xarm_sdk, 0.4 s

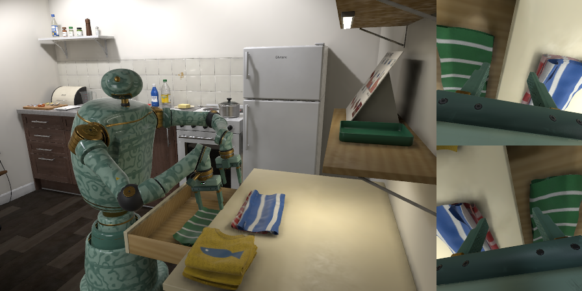R 561 -116 830, 17 0 -99, -99 0 -17, 77. L 556 164 828, 18 0 -98, 98 -1 18, 66. Base. Camera 992 -1148 1392, -34 90 -27, 94 35 -2
right.set_servo_cartesian([560.9, -115.8, 830.0, -170.4, 0.1, -89.8])
right.set_gripper_position(593)
left.set_servo_cartesian([556.3, 164.3, 827.6, 169.5, -0.3, 89.4])
left.set_gripper_position(510)
base.move(0.0, 0.0, 0.0)

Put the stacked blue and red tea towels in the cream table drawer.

right.set_servo_cartesian([633.8, -117.5, 833.1, -171.0, 0.2, -89.8])
right.set_gripper_position(628)
left.set_servo_cartesian([624.7, 163.9, 831.7, 170.5, -0.3, 89.9])
base.move(0.0, -0.1, 0.0)
